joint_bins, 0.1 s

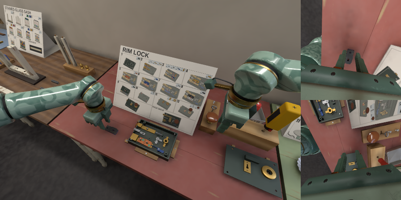R joints 105 57 -103 125 -122 97 -28, 409 -236 172, 0 1 -100, 91 -42 0, 28. L joints 77 40 -89 96 -137 94 -85, 495 200 41, 1 0 -100, 92 -40 1, 28. Torso joints 292. Base. Head 0 48. Camera 164 -1 565, 67 0 -74, 0 -100 0

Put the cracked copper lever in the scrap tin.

123 113 130 124 125 127 140 64 132 134 129 125 133 129 119 65 128 128 128 128 128 128
